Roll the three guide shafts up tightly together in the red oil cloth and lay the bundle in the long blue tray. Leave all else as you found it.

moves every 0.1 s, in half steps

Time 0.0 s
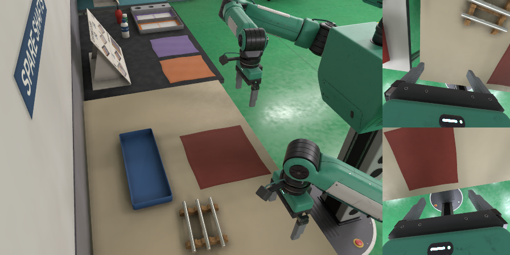C540 R554660487501600500471500596110e548614579 L564676370500600501472499596110e649648341

R501498503 L501498503
B504500500
B515499499
B528498499
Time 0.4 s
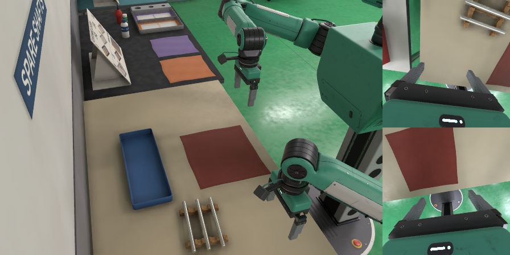C540 R553659486500600500471500596110e546614578 L562675370499600501472499596110e647648340

R493504501 B538497499
B543497499
B543497498
B536498499
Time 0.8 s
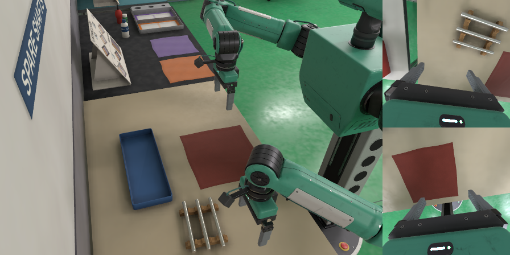C540 R532660482501600501471500596110e529614575 L541676366500600501472499596110e629648337

B524498499
B511499500
hold
hold
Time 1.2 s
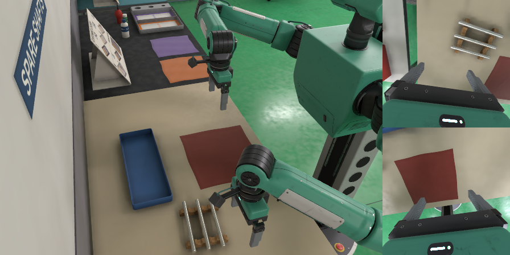C540 R529660482501600500471500596110e523614574 L538676365500600501472499596110e623648335

hold
hold
hold
hold
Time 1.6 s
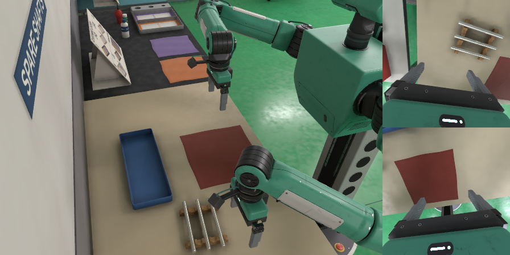C540 R528660482501600501471500596110e523614574 L537676365500600501472499596110e623648335

hold
hold
hold
hold
R492506512500500500460 L498502508500488500460e493490501
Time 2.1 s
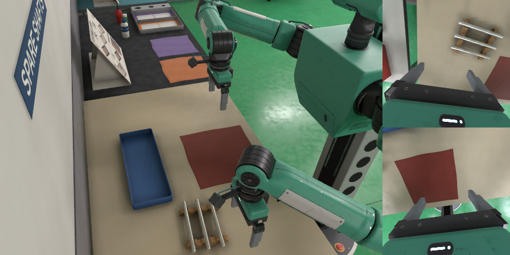C540 R528660482501600501471500596110e523614574 L538676365500600501472499596110e623648335

R483512525500500500460 L495506515500472500460e490486502
R471520539500500500460 L488508523499458502460e484496505
R462526548500500500460 L484512528500448500500e475506510
R457532554500500500464 L483516529500442500500e472506511
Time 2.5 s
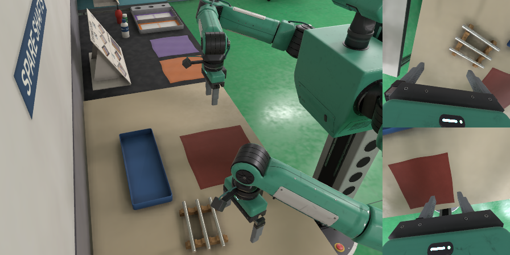C540 R523664488501600501471500596045e524618580 L535678369500600501446499584108e620647336

R454532555 L483514529500440500460e475508510
R454532555 L483514529499440502460
R455532553499502502500 L483514529499440502464
R455532553 L484514528500440500500
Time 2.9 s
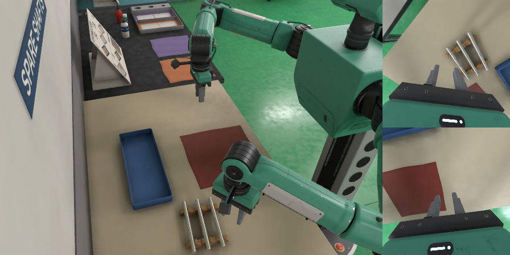C540 R512671499501600500471500596030e527623591 L531682375500600500415499553032e615649338

R454532555 L486516529500440500500
R454532555 L484516528500440500500
R457532554e514516530 L483516529500442500500
R460528549e512510524 L483514529499442502500
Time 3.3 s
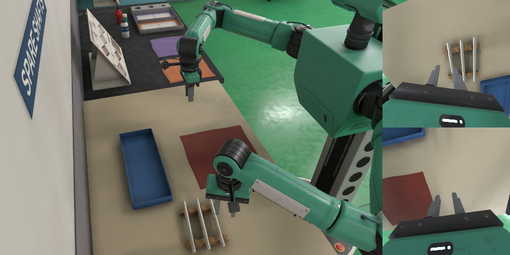C540 R502678511501600500472500596030e531628599 L527686381500600500401500512032e610651341

R464524545 L484518528499444502500
R474520534 L490534520500458500500
R482512522 L496548512500476500500
R492504512 L501534503
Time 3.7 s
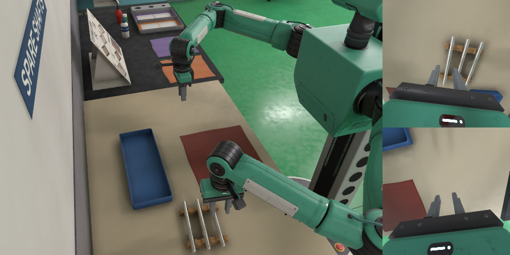C540 R496683517501600500472501596030e533630603 L525691385500600500402500482032e607654343

hold
hold
L502498501500500500500
hold
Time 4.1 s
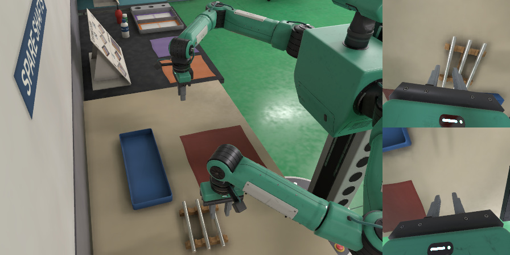C540 R496683518500600500472500596030e533630603 L525694385500600500402500480032e607655343

hold
L502496501
R503496499 L504496502
hold
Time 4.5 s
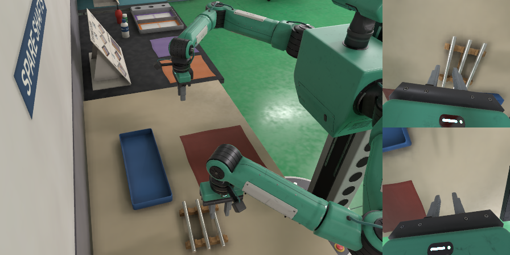C540 R495683518500600500472500596030e533630603 L525694385500600500402500480032e607655343

hold
hold
L496522503
L491546504500502500500
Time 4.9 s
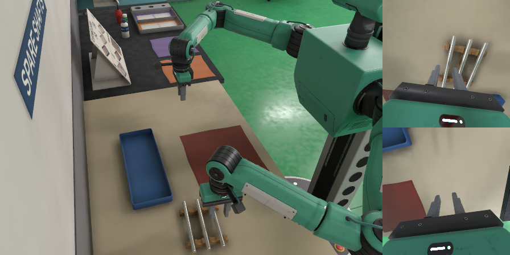C540 R496683518500600500472500596030e533630603 L524698385500600500402500480032e607656343

L494550504
L497538501
L502518501
hold
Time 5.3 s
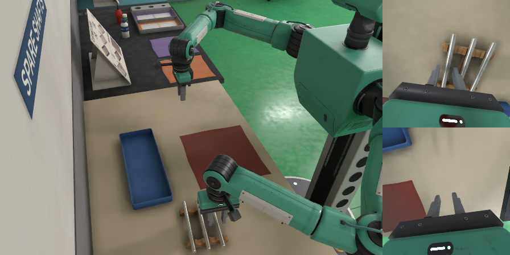C540 R495683518500600500472500596030e533630603 L523704386500600500402500481032e607659344

hold
L502498501
L502498501501500503468
hold
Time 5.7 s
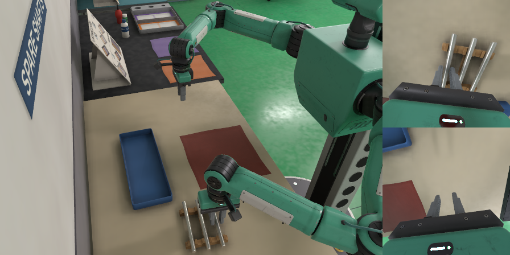C540 R495683518500600500472500596030e533630603 L523704386499600500402499481012e607659344

L502498501500500500500
hold
hold
hold
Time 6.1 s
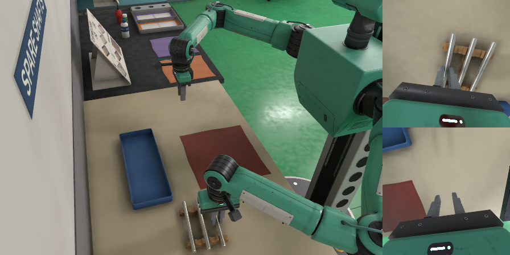C540 R496683518500600500472500596030e533630603 L523704386500600500402500481011e607659344

L502468501
L503440508
L506436541
L511456575498498499500
